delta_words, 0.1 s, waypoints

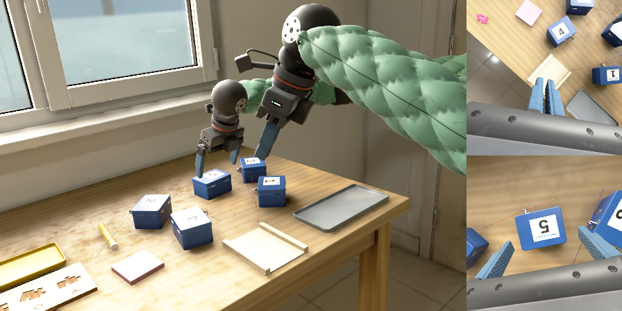R -77 365 977, -25 93 28, 74 0 67, 110. L 34 217 639, -39 90 17, 38 0 92, 6. Camera 448, -3 33 94, 100 9 0

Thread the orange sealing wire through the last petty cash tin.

R right 22 up 36 near 6 tipnear 1 tipleft 1 open 1 L up 1 near 1 open 2
